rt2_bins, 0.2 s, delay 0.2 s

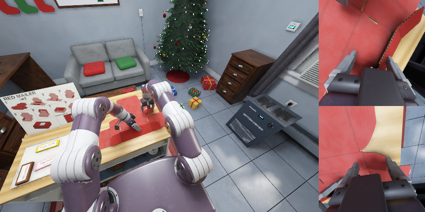R 582 -140 836, 1 4 -100, 1 -100 -4, 82. L 465 -10 826, -10 -37 -92, -93 -29 21, 90. Base. Head -21 49. Camera 14 -29 1543, 61 -23 -76, -36 -93 0

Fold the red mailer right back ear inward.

0 128 138 136 128 127 127 38 128 128 128 128 128 128 11 128 128 128 128 128
